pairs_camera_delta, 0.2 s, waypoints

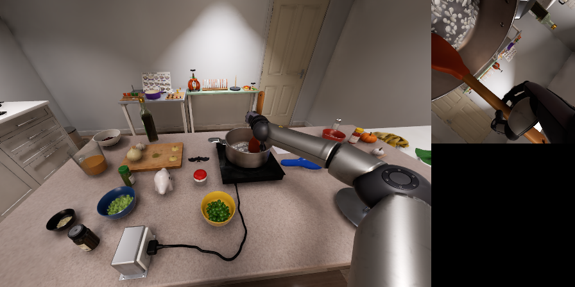R 197 -117 657, 65 -28 71, -75 -38 54, 7, tips 13 25 90, 15 52 91, 5 38 53, -8 37 47. Base. Head -6 35. Camera 1466, 0 -81 -58

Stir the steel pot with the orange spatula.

position x=-17 y=+6 z=-8 grip=-7 thumb thumb_x=+3 thumb_y=+23 thumb_z=-14 index index_x=+5 index_y=-23 index_z=-16 middle middle_x=+0 middle_y=+0 middle_z=+0 ring ring_x=+0 ring_y=+0 ring_z=+0 | base forward=+0 left=+0 turn_left=+0.0
